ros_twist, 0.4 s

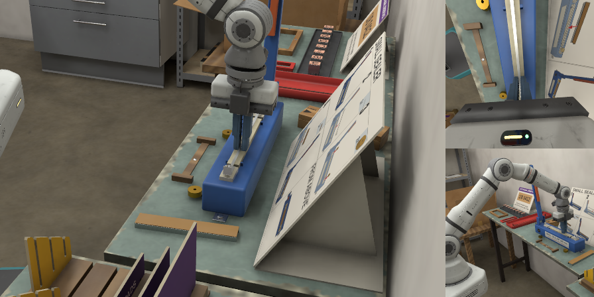R 648 -228 78, 0 0 -100, 94 -34 0, 4. Base. Camera 506 -1198 592, 10 88 -47, 100 -9 4

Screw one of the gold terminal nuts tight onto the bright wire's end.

twist: {linear: {x: 0.000, y: 0.000, z: 0.000}, angular: {x: 0.00, y: 0.00, z: 0.00}}
gripper: {position: 0.014}
cmd_vel: {linear: {x: 0.000, y: 0.000}, angular: {z: 0.000}}
